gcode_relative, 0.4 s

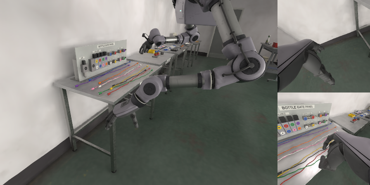R 293 -430 272, 41 13 -90, 17 -98 -6, 11, tips 16 28 109, 23 65 109, 5 44 75, -11 40 66, -27 38 59. L 312 391 134, 0 0 -100, -100 0 0, 96, tips 15 12 123, 26 -105 124, 5 -106 125, -16 -106 122, -40 -102 103. Base. Camera 230 890 542, 4 -89 -45, -100 -7 5

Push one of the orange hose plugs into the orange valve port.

M100 (base) 55.7 -7.1 11.1
